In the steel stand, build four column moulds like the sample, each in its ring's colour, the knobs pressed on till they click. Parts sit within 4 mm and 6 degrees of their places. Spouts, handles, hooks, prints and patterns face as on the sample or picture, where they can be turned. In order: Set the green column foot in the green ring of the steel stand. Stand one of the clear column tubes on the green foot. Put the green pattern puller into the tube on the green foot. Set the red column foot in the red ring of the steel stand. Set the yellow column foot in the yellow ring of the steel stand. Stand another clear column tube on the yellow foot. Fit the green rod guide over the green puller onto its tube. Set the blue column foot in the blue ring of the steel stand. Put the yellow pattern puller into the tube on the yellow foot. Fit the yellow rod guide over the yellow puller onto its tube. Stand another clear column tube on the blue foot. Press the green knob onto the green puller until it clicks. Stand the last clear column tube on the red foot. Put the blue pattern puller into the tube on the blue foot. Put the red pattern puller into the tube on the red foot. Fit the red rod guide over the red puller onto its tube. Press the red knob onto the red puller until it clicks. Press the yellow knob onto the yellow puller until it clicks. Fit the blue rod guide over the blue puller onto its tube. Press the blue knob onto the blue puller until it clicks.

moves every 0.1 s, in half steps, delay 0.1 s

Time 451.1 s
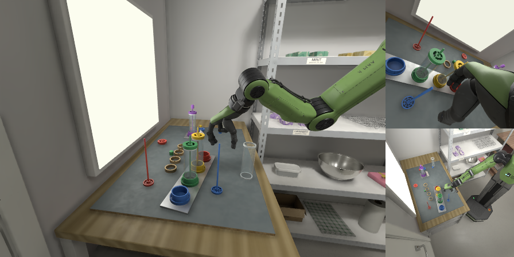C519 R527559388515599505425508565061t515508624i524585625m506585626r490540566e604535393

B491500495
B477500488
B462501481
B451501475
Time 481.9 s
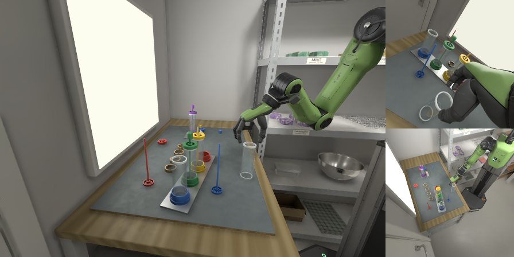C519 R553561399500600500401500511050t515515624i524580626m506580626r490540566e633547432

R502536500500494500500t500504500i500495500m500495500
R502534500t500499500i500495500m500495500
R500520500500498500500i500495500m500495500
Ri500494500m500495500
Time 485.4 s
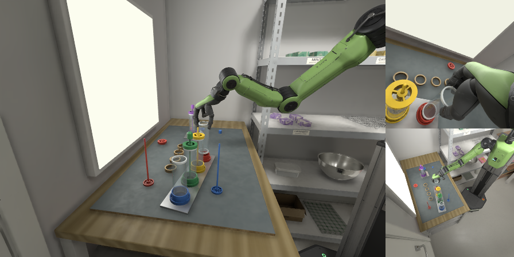C519 R512557431501600499421501562038t515517624i524570625m505571625r490543556e600530437

R504504501
R506510501
R504514501500498502500
R500516498
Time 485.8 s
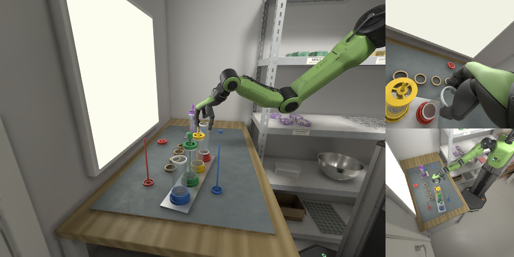C519 R513559432501600499421501562038t515517624i524570625m505571625r490543556e601531437

R500512498500498500500
hold
hold
R500516500500498500500t502536489i497481495m501483494
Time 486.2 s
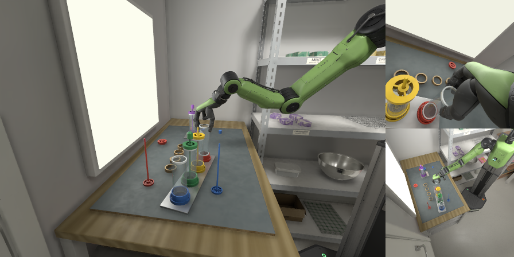C519 R513560432500600499420500561038t515517624i524570625m505570625r490543556e601531437

R502526500t502537488i497480494
R502530500500496498500m500482494
R502534500t503537488
R502540502500496498500
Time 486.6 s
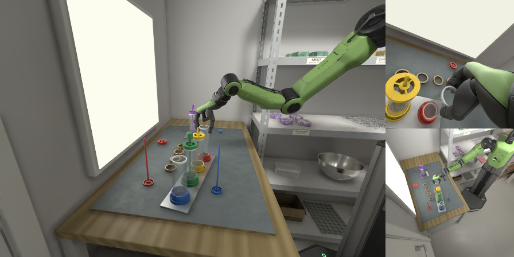C519 R512562431499600499419500559038t514518624i524570625m506571625r490543556e602532437

R502542502
R502532502
hold
hold
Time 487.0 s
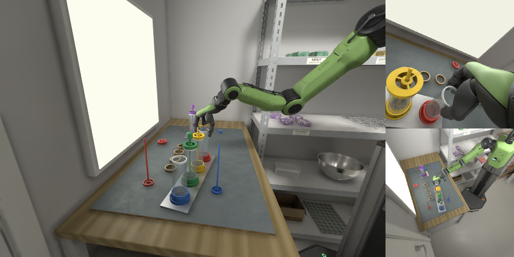C519 R512566431499600499418499557038t514518624i523570625m506571625r490543556e603533437

R502510502501502496500t503529492i499485496m500486495
R504502503t501510499i500495499m500495499
R502500500500502498500t500499500i500501500m500501500
Rt500498500i499502500m500502500
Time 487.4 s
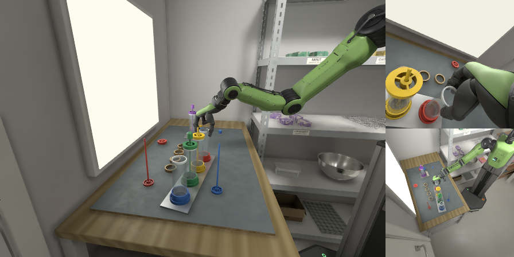C519 R512565432500600499419500558039t514517624i524571625m506571625r490543556e603532437

Rt500498500i499503500m500503500
R502498500t500497500i499504500m500504500
R500484500500504500500t501494500i500510500m500510500r500498504
R498470500t501496500m500508500r500499505
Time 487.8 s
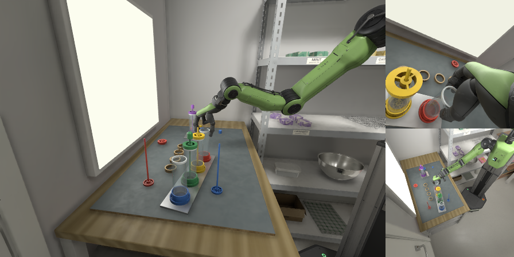C519 R513565432500600499419501559047t514514624i523575625m506575625r490543556e603532437

R500462500500504500500t501498500i500505500r500499506
R500464500500506500500t501501500i500501500r500499506
R500478500r500499505
hold
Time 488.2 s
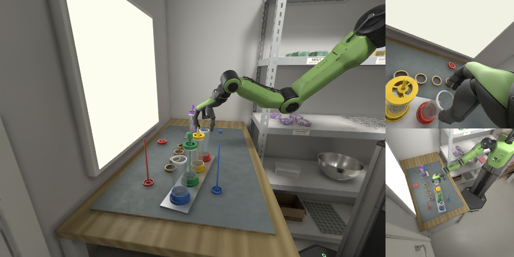C519 R513557432500600499421501562056t515511624i523582625m506582625r490541563e600530437

hold
hold
R501488494506486499500t500509500i500492500m500492500r500500501
R502476488514472501500t500504500i500498500m500498500
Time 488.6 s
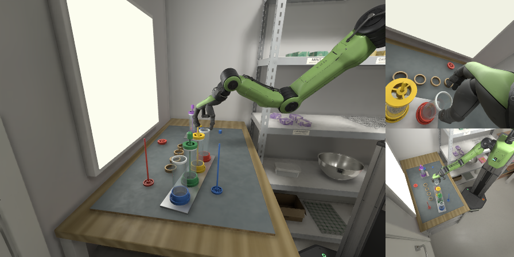C519 R513556431500600501419500559053t515513624i524580625m506581625r490541566e601530437

R503474484516466501500t501515498i500493499m500493498r500500498
R504478480516466503500t500504500i500495500m501495500r500499500
R505482475516466503500i500495500m501495500
R506486473516468501500t499500501i500496500m500497501r500500501
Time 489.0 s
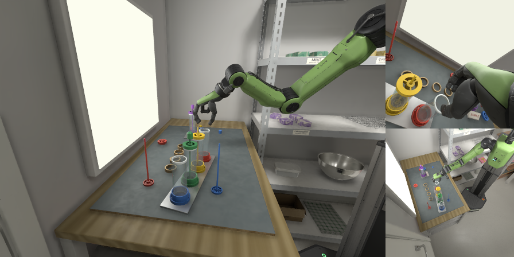C519 R513551428497599513407492535037t515522624i524573625m507574625r490540566e603532438

R504486472516468503500t500506499i500497499m500497499
R504488472515468505500t501520495i499491498m499491497r500501498
R506490473515468505500t500504499i500498500m500498499r500501500
R506492473515468505500t501510498i500494500m500494499r500500498
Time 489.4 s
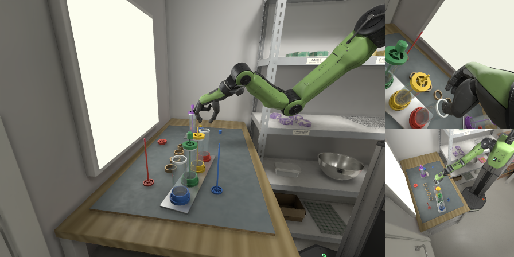C519 R514548422489597523401487510018t516534622i523566624m506567623r490541565e605534437

R508494473517468506500t499489503i501504501m500504502r500499501
R508494473517468506500
R506492473517470508500i500505501
R508494473517470508500
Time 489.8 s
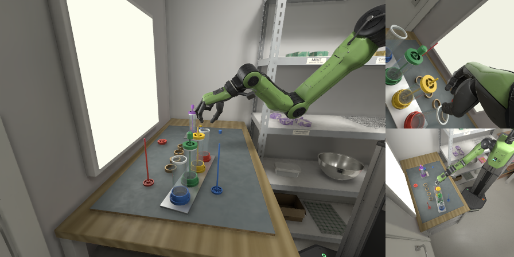C519 R515546417478592532403482484031t515524624i524570625m506571625r490540566e609537436

R508496473518470510500
R508496473518470510500
R507498475518470510500
R507496475520472512500
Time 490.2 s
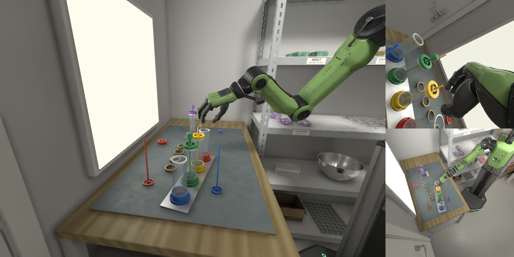C519 R516545412463585538411479460033t515523625i524571626m506571625r490540566e613539435

R508498473520472512500
R508498473520472514500
R509498475520474514500
R509498475520474514500
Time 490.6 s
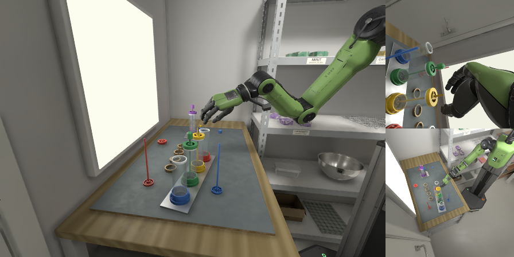C519 R517544406446574541424479439033t515523625i524571626m506571625r490540566e619542435

R508500473521474517500
R508498473521476517500
R508498473521476517500
R508500473523478519500
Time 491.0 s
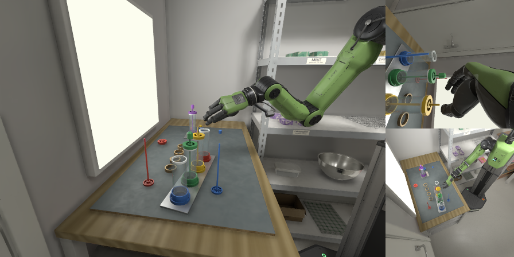C519 R518543401430559540440481423033t515523625i524571626m506571625r490540566e624545433

R508502473523478519500
R508500471523480519500
R508502469522480521500
R509502467522482523500
